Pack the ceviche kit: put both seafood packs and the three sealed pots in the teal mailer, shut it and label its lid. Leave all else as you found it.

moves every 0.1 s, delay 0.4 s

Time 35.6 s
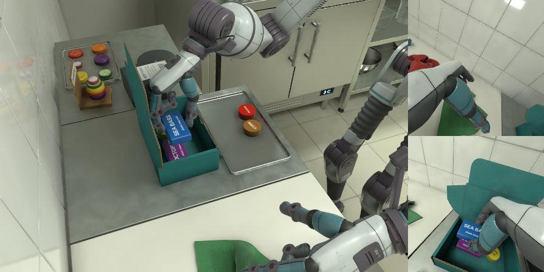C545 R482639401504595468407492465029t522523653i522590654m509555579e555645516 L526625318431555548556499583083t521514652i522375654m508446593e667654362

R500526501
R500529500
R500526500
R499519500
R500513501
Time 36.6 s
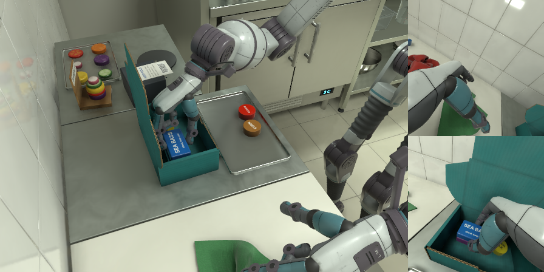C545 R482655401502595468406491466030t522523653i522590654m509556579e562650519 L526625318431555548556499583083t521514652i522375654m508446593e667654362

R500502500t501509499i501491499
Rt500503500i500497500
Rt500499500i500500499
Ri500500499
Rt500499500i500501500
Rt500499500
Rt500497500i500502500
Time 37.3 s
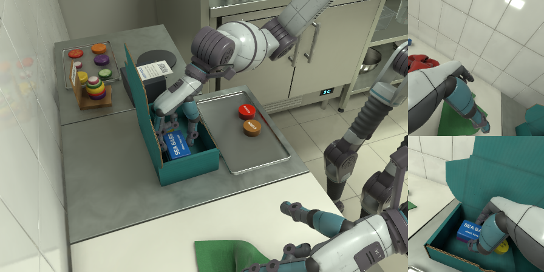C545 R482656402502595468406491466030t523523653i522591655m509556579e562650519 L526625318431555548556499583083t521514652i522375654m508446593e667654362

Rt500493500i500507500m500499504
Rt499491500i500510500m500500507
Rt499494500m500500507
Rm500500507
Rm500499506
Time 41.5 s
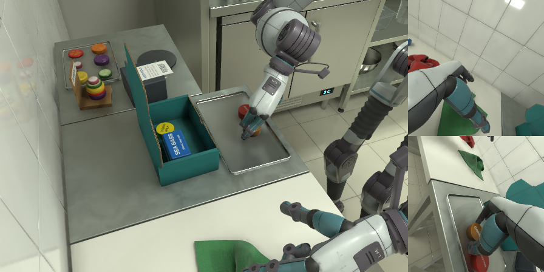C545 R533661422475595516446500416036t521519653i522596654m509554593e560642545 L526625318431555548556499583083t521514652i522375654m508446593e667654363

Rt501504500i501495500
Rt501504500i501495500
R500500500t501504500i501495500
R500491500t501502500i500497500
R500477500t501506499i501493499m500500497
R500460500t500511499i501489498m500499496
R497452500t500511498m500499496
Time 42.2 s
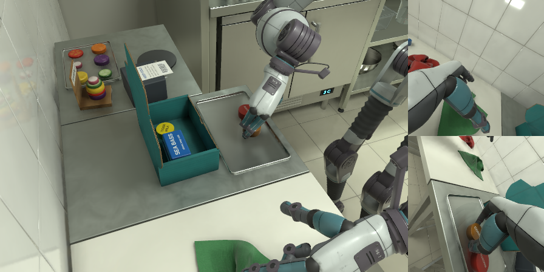C545 R533661422475595516446500416029t521523653i522591655m509554593e560642545 L526625318431555548556499583083t521514652i522375654m508446593e667654363

R484458499t501513498i502487498m500500496
R468469499m500500496
R455484498m500500496e480483498
R448496498m500500496
R446501498
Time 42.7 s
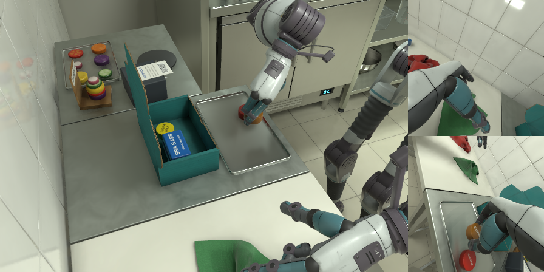C545 R533647422475596515446499416026t521525653i522589655m509554589e555640541 L526625318431555548556499583083t521514652i522375654m508446593e667654363

R447501498m500500496
R446501498
R446501498
R446502498m500502498
R448501498
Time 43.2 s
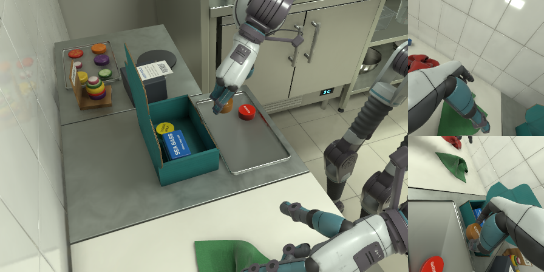C545 R509639421476596516446501416026t521525653i523589655m509554583e546632539 L526625318431555548556499583083t521514652i522375654m508446593e667654363

R459502498
R471501498
R485501499
hold
hold
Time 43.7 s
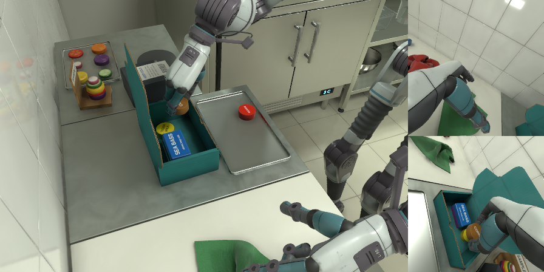C545 R478639420476596516446501416027t521525653i523589655m509556579e538625534 L526625318431555547556499583083t521514652i522375654m508446593e667654363

hold
R500508500
R500517501499500500500
R500526501
R500529501
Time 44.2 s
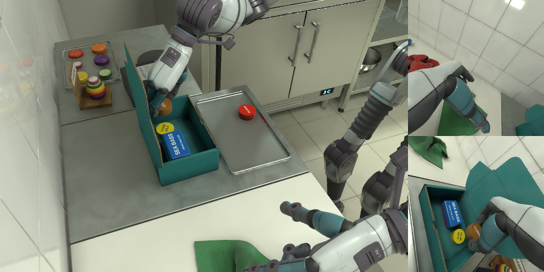C545 R473640420475596516446500416027t521525653i523589655m509556579e538625534 L526625318431555548556499583083t521514652i522375654m508446593e667654363

R500526500
R500519499
R500513500
R500510500
R500505500
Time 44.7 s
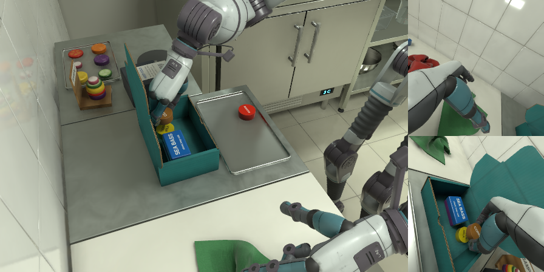C545 R473650420475596515446500416027t521525653i523589655m509556579e541628535 L526625318431555548556499583083t521514652i522375654m508446593e667654362

hold
hold
hold
R500501500t501506499i501493499 Lt500497501i500504501
R500502500t501500500i500499500 Lt500494501i500507500
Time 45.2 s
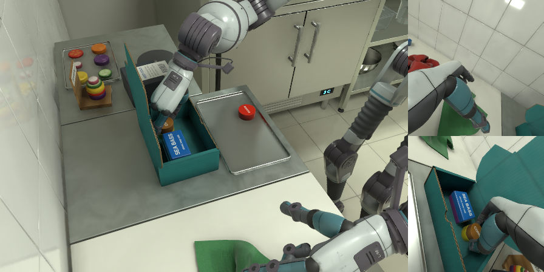C545 R473656420475596515446499416027t521525653i523589655m509556579e543630536 L526625318431555548556499583083t521514652i522375654m508446593e667654362

Rt500499500i500501500 Lt500491501i500509500
R500501500 Lt500490500i500508499
Rt500499500i500501500 Lt500489500i500508499
Ri500501500 Lt500489500i500509500
Rt500495500i499505500m500500501 Lt500489500i500510500
R500498500t500492500i499509500m500499506 Lt500489500i500511500
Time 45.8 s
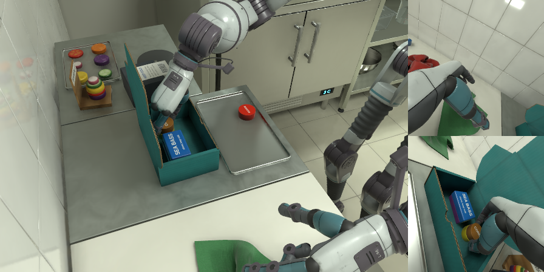C545 R473657420475596515447499416029t521523653i522590655m509556579e543630536 L526625318431555548556499583072t522507653i522383655m508446593e667654363

R500489500t500490500i499510499m500498509 Lt500489500i500511500
R501479501i500508499m500498509 Lt500489500i500505500
R505471502t500497500i500504500m500500507 Lt500498500i499500500
R512467505m500501505e491489505 Lt500494499i500509499m500500498
R526468510500496500500 Lt500501500i500501500m500499500
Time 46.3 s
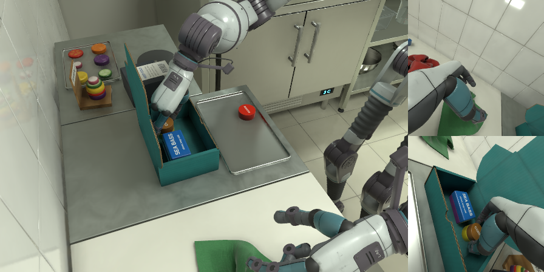C545 R473656420475596515447499416036t521519653i522596655m509555581e543630536 L526625318431555548556499583047t522490653i522399655m508446593e667654363

R538474514500490500500 Lt500497500i500501500
R550487518501485499500 Lt500494500i500505500m501500500
R557499520501481499500 Lt501482498i502518497m500500496
R559505521500479499500 Lt500499500i500499500m500500501
R559505521500479499500 Li499492501m500500502
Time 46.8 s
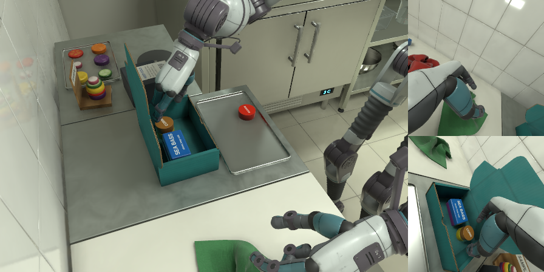C545 R479642422474596514448499414046t521512653i521604655m509554592e540626539 L526626318431555548556498583033t522480653i522408654m508446592e667654362

R560505521500479498500
R559507520500479498500
R551514518500481498500
R539521514500486498500 Lt500501500
R522526508500492499500
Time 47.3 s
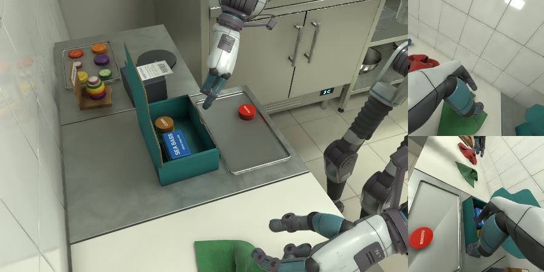C545 R508639432470595505480499402046t521512653i521603655m509555592e547622560 L526625318431554548556499583026t522474653i522410654m509446592e667654362

R508525502
R501516500
R499506500
R500501500
hold
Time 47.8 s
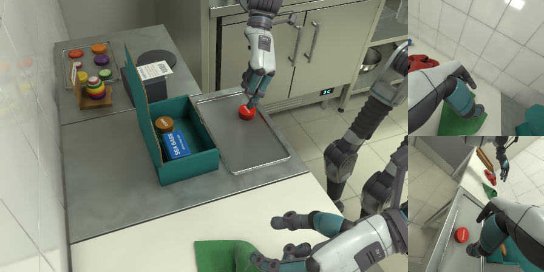C545 R531647440471596497508499400046t521512653i521603655m509555592e554617577 L527625318431554548556499583031t521478653i522406655m509446593e667654362

hold
hold
R500510500501500499500t500504500i500498500 Lt500497500i500504500
R500521499t500506500i500496500 Lt500493500i501507500
R500525499i500496500 Lt500490500i501510500
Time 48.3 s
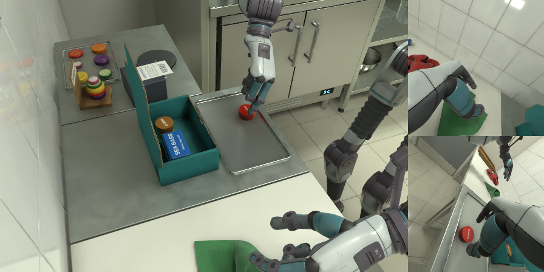C545 R531651440471596497509499400046t521512653i521603655m509555592e556618577 L526625318431555548556499583032t521478653i522406655m509446593e667654362

R500521500t500504500i500496500 Lt500491500i501505500
R500513501t500504500i500495500 Lt500497500i501505500
Ri500495500 Lt500498500i500503500
R500500500t500504500i500494500 Lt500501500
Ri501494500 Lt500495499i500506499m500500498
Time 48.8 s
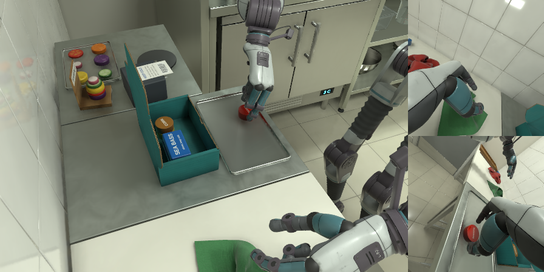C545 R532658439472596498509500400040t521517653i521600655m509555592e557620577 L526626318431555548556498583022t521472653i522413655m509446593e667654362

Rt501504500i501494500 Lt500498500i500501500m499500500
Rt501504500i501494500 Lt500498500i500503500
Ri501493500 Lt500501501i500498501m500500501
Rt500502500i500496499 Li500498500
R500499500t500507499i501492498m500500497 Lt500499500i500502500
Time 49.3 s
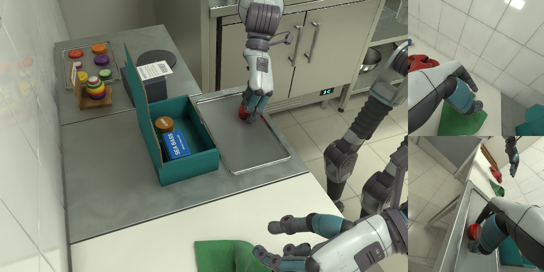C545 R532661440472596498509500400031t521522653i521593655m509555592e558621577 L526625318431555548556499583014t522467653i523419655m509446593e667654362

R500489500t501512498i502488497m500499496 Lt500496500i501506500
R499475500m500500496 Lt500494500
R499460500500504500500t501513498i502488498m500500496 Li501506500
R497453498500509500500i501488498m500500496 Lt499495500i500506500
R484458493501513500500m500500496 Lt499495500i500506500
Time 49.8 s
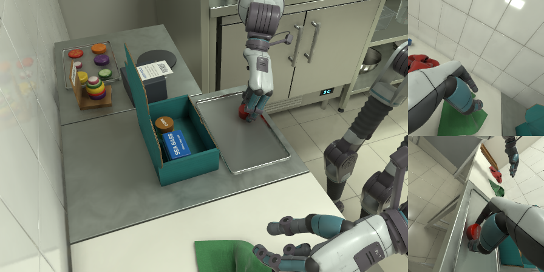C545 R532661440472596498509500400028t521523653i522589655m509555591e558621577 L526625318431555548556498583012t522465653i523421655m509446593e667654362

R468470488501514500500 Lt500495500i501506500
R456485484500513500500m500500496 Lt500495500i501506500
R450497482500512500500 Lt500495500
R448502482500511500500m500500496 Lt500495500
R449502482500511501500
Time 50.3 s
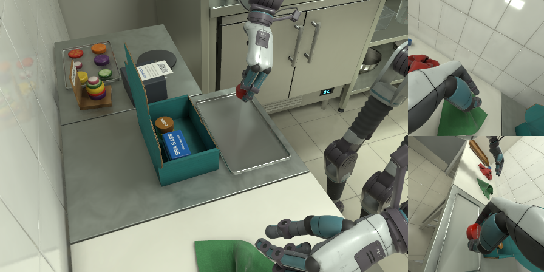C545 R525639437472596503492500400027t521524653i522589655m509555584e550619569 L527625318431555547556499583000t521456653i524431655m509446593e667654362

R449501482500511501500m500501498 Lt501496498i501505498m500500499
R449502481500510501500 Lt501492497i501509497m500500496
R448502482500510501500 Lt500496499i500504499
R450502483500510501500 Lm500500496
R459501486500508501500 Lm500500496
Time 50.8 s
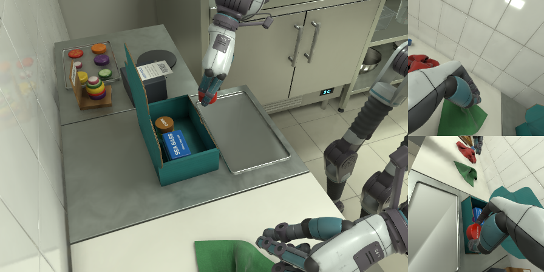C545 R500639429474596508473501404027t521524653i522589655m509555579e544622556 L526625318431555547556499583000t521452654i525434655m509446593e667654362

R471501489500506502500 Lt501497499i501503499
R485501494 Lt501498499i501502499m500500499
R496501498499501501500 Lm500500502
Lt500497499i500499500m500500504
R500500501500500501500 Lm500500504
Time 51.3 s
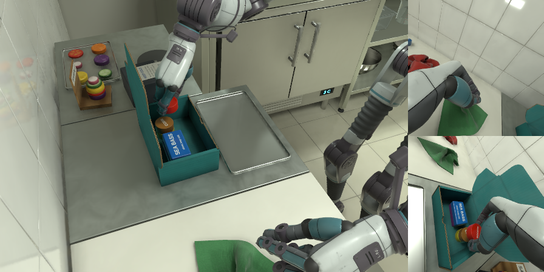C545 R475639421476596513457502410028t521524653i522589655m509555579e537623539 L526625318431555547556498583000t521452654i525435655m509446586e667654362

hold
R500501500
Lm500500501
Li500497501
hold
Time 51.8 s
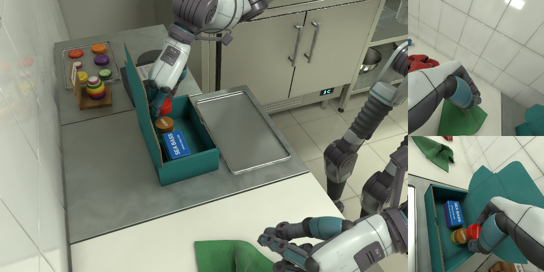C545 R473639420475596513455500411028t521524653i522589655m509555579e537623536 L526625318431555548556499583000t521454654i526438654m509446590e667654362

Lt500497499
Lt500496498i500501499m500500499
Li500502499m500500498
Lt500496499i500501499m500500497
hold
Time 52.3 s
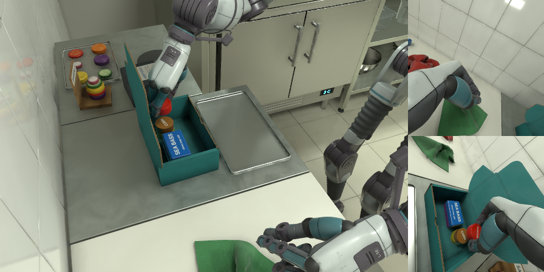C545 R473640420475596513455500411028t521524653i522589655m509555579e537623536 L526625318431555548556499583000t521452653i526435655m509446591e667654362

hold
Lt500496499i500498501
Lt500497499i500497501m500500501
hold
Lt500496499i500500499
Li500501499m500500499
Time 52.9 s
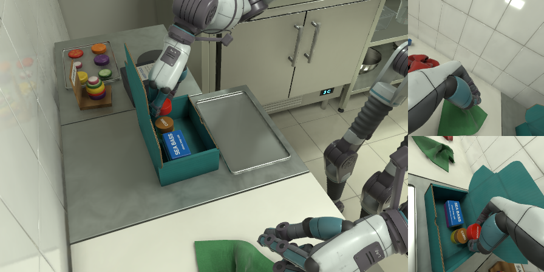C545 R473640420475596513455500411028t521524653i522589655m509555579e537623536 L526625318431555548556499583000t521453653i526437655m509446588e667654362

R501506500 Lm500500498
R502515501 Lt501497499i500498500m500500499
R502521501 Lt501497499m500500501
R500520501500500501500
R500517500 Lt500497499
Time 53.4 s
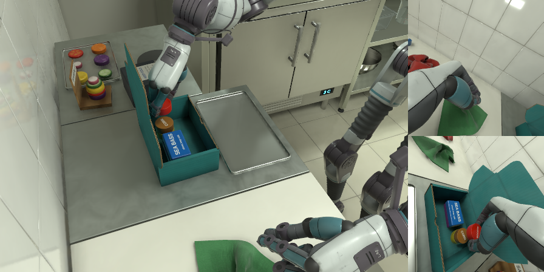C545 R473640420475596513455500411028t521524653i522589655m509555578e537623536 L526625318431555548556499583000t520453653i526437654m509446588e667654362

R500514500
R500507500
R500502500
hold
hold
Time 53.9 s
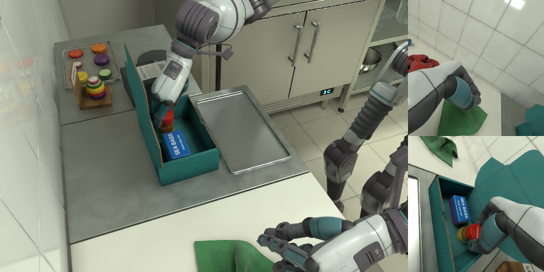C545 R474650420474596513455500411028t521524653i522589655m509555579e540626538 L526625318431555548556499583000t521453653i526438654m509446589e667654362

Lm500500499
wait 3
Lt500497499i500497501
hold
Li500497500
Lt500497499i500500499m500500499
Rt500508499i501492499 L498498502t501495498i501502499
R500501500t500502500i500498500 L493494510497502499500t501498499i500498500m500500499
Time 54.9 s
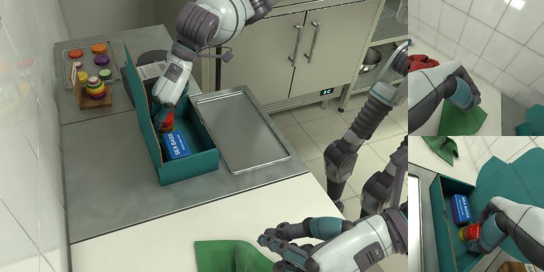C545 R474651420474596513455500411027t521524653i522589655m509555578e540627538 L526625318431555548556499583000t520453653i526437655m509446588e667654362

Rt500499500i500501500 L486488521494504497500m500500499
L478481532492506496500t500497499
Rt500499500 L473476541490508495500m500500499
Ri500501500 L470473545489509495500
Rt500496500i499504500 L469472547488509494500
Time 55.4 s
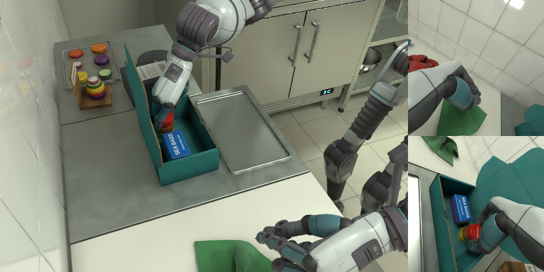C545 R474651420474596513455500411029t521523653i522589655m509555579e540627538 L525624321433557547558500582000t520453653i527438654m509446587e664653362

Rt500492500i499509500m500499505 L469473547488509494500
R499496500t501492500i500510500m500500507 L469473548489509495500
R499487500t500496500m500500507 L469473547489509495500
R503477501t500499500m500500508 L469472548488510494500
R511470505499501499500m500500507 L470472547488509494500
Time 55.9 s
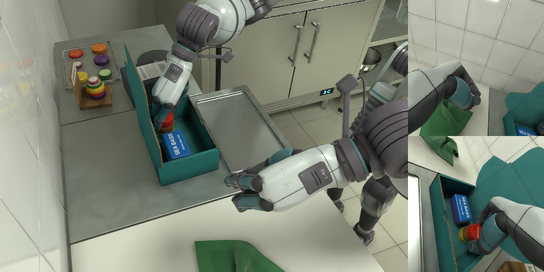C545 R474651420474596513455500411032t521521653i522592655m509555579e540627538 L512613341444570544568509573000t520454653i527438654m509446586e651647358

R513466511497504497500m500500505 L470472549489509495500e458463490
R502464521491512492500 L470473549489509495500t501497499e461455484
R490463527485520487500 L470472548488509495500e461447483
R482466531482524485500 L469473548489509495500e457450496
R479468531481525485500 L468477544490509495500e457456506
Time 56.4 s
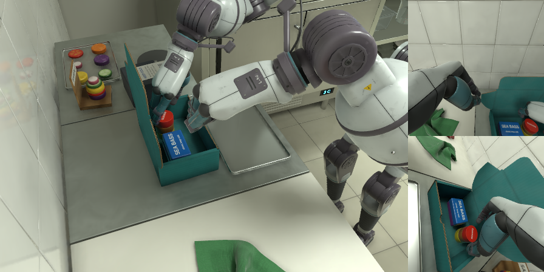C545 R476641422475596513454500411043t521514653i522602655m509555591e538624539 L495598368460585534581516556000t520453653i527438654m509446586e623629355

R479469531481525484500 L464487531492507496500e466458503
R479468530482525484500 L464495514495505498500i500496500e476465502
R480468529482525485500 L470502499t500498499e485481505
R478473525483523486500 L479506493
R467484514487518489500 L490505494
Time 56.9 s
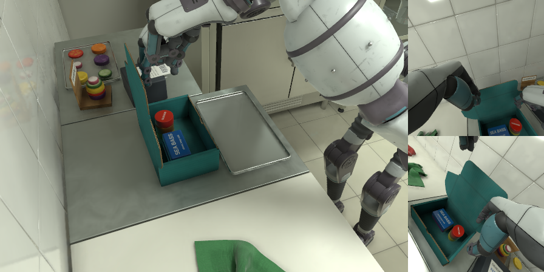C545 R471622436499599488422492438043t521514653i522602655m509555592e542625546 L479585392473594520591517538000t520454652i527438654m509446586e601604353

R459493501492511493500 L497500498500500501500
R464502493497505497500
R474506491
R487504494
hold
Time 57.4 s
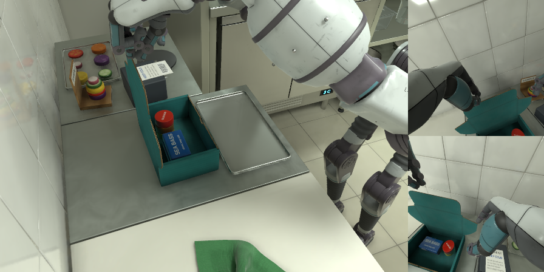C545 R459609446511590458404499473043t521514653i522602655m509555592e543626545 L467586393476595518592517535000t520454652i527438654m509446586e597598354

hold
Li500497500
R500501499t500502500i499498500 L500503499
Rt500506500i499494500 L501510497500499500500t501497499
R500501498500500501500t500509500i500491500 L502515496
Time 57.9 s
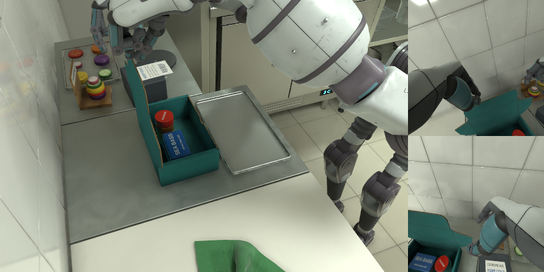C545 R447610444512588455403502477043t521514653i522602655m509555592e539624539 L467586392475595518592517535000t520454652i527438654m509446586e597598354

Rt500511500i501490500 L502514497
Rt500511500i501490500 L503510499t500497499
Rt500509500i501494500 L505506502
Rt500503500i501495500 L508505504
Rt500499500i500499500 L511504504
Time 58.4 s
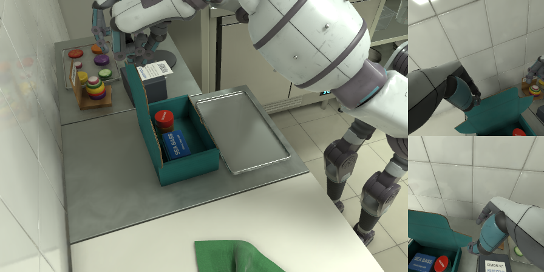C545 R447610443511588455403501477035t521520653i521596655m509555592e539624539 L468590392475595518592517536000t520454652i527438654m509446586e598601354

Rt501506498i501491498m500500499 L512504504500500501500
Rt500502500i500499500m499500501 L512505504i500499499
Rt501505499i501495499m499500500 L511506504499500501500
Rt500498501i500503501 L511509504498500503500
Rm500500501 L512513505498500504500
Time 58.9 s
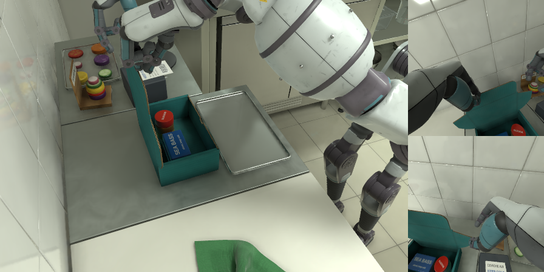C545 R447610443511588455403500477020t521530653i523586655m509555592e539624539 L471593393475595518592518536000t520454652i527438654m509446586e601604353

L514518505497499505500i500497500e519519494
Ri499501500 L514523505497499506500e523522495
L512529504497500506500t500497499i500496501
R497501499 L508533503497500505500i500495501
L506531502497500506500i500496501
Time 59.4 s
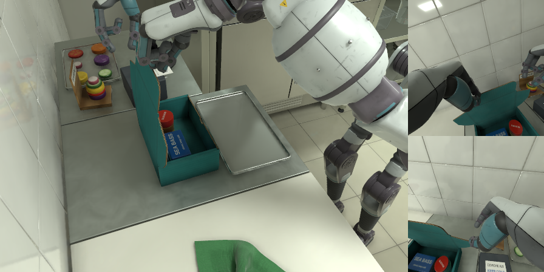C545 R448610443511588455403500477016t522532653i523583655m508555592e539624539 L478594395469594516590524535000t520455652i527440654m509446586e607610352

L505526502497500507500
L503525501497500507500i500496500
L500526500497500507500
L497525498497500507500i499493501e516515503
L495521498498500506500i499493501
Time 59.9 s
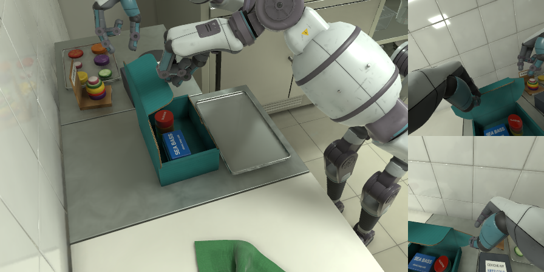C545 R447610443511588455403501477018t521531654i523584655m508555593e539625539 L484606398457590511586537534000t520455652i528440654m509446586e619622350

L496512498
Li500495501
hold
hold
hold
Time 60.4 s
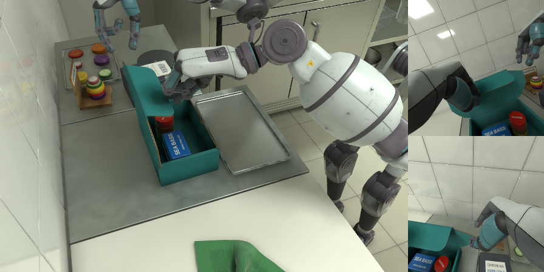C545 R448610443511589455403500477018t521531654i523584655m508555593e539625539 L483617398446584507581550531000t520454652i527438654m509446586e628631352

hold
Lt501497499
R499501500
hold
Lt501497500
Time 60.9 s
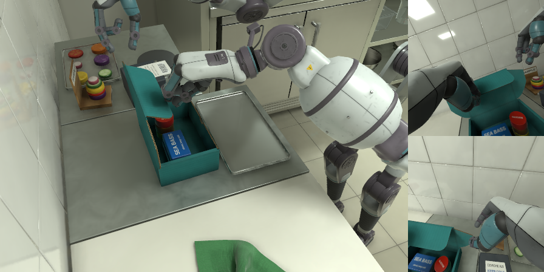C545 R448610443511589455403500477018t521531654i523584655m508555593e539624539 L483618397445583507581550531000t520454652i528438654m509446586e628631352

Li500496501
hold
L501496495500500498500t501501500i500493501m500500501
L505488488501500496500t500510500i499485502m500500504
L508480482502500495500t500517500i497476502m500500506
L510477478503500493500t500516501i498481500m500500506
L509482471508499490500t501509500i498484498e498478480
L506492463515497486500i498492497e498480482
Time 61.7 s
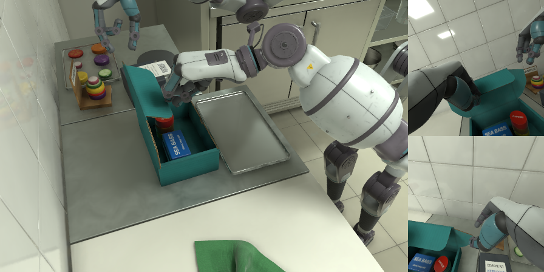C545 R447610443511588455403500477018t521531654i523584655m508555593e539625539 L484616396447584507581549532000t520454652i528437655m509446586e628631352

L504500455521495483500t501500500i497495498e498482485
L503503452525495481500t500499501i496500499
L492502453520496485500i499504501
L478504458512498491500
R500501500 L472504469505499496500t500499500
